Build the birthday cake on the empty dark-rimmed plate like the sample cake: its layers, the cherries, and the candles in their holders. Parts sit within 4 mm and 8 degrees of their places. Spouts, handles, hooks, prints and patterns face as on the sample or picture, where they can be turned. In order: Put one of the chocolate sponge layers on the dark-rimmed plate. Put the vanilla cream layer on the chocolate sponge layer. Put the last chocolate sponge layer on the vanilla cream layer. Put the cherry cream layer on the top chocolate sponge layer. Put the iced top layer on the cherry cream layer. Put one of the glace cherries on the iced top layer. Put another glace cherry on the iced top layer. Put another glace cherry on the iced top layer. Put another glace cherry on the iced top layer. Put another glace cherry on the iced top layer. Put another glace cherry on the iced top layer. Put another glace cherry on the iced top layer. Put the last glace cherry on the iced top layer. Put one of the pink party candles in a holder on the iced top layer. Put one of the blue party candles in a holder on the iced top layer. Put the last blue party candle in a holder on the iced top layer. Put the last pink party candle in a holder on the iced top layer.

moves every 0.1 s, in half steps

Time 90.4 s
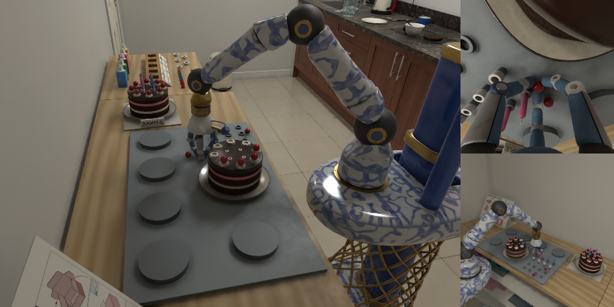C533 R483650487500600500411500454016t500486646i514508646m485509646e550543470

R501476499
R505458491m507496497
R511442483
R520428467
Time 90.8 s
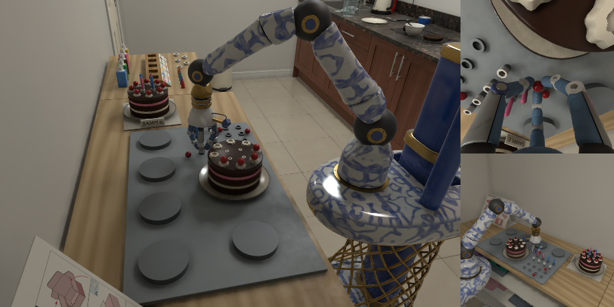C533 R484641485500600500411500454016t500486646i514508646m485509646e554539469

R528424455
R534426447
R534432444499502499500
R531448447
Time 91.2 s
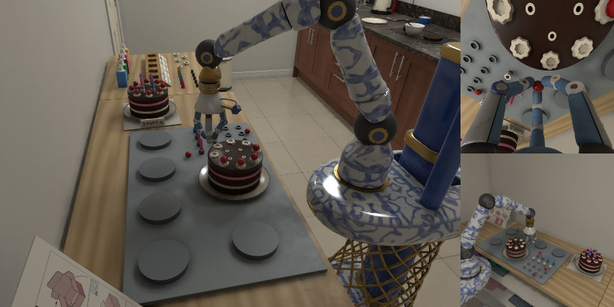C533 R491625474499600500411500455016t500486646i514508646m485509646e566531463

R528466453
R522492465
R514514480
R504522490
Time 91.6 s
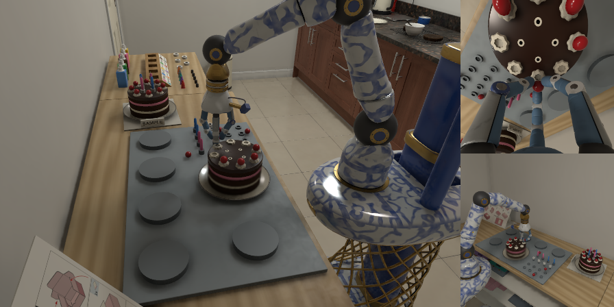C533 R495622466500600500411500455016t500486646i514508646m485509646e571529460

R501520496t500504498i495497498m505497498
R500512500t500501499i498499499m502499499
Rt500499500i501500500m499500500
Rt500499500i501501500m499501500
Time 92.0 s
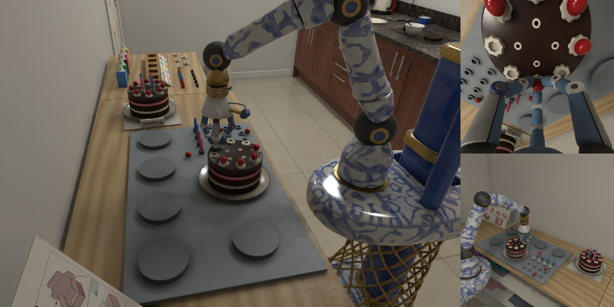C533 R496625466500600500411500455018t500485646i515509646m484509646e570529460

Rt500498500i501501500m498501500
Rt500498500i502501500m498501500
Rt500494500i504502500m496502500
Rm497502500
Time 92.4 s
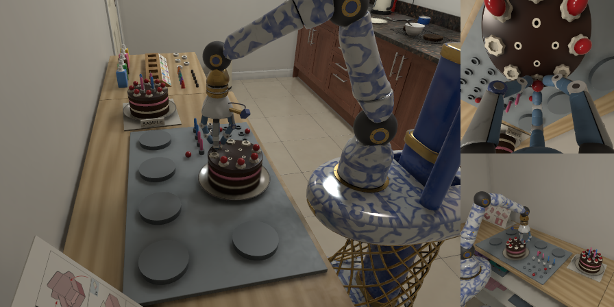C533 R496625466500600500411500455024t500482647i517510646m482510646e570529460

Rt500496500i502501500m499501500
hold
hold
R500490500t500498500i501501500m499500500
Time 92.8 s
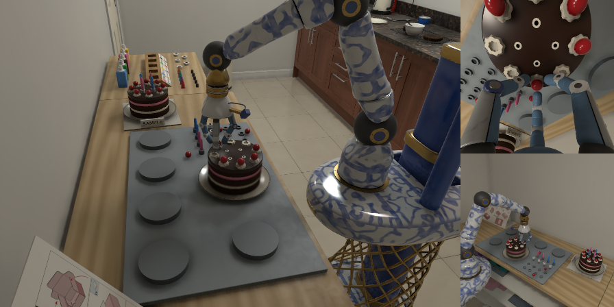C533 R496625466500600500411500455029t500478647i519511646m481511646e570529460

R499478501500498500500
R489474512500492500500
R475478523500484500500
R457494539500478500500
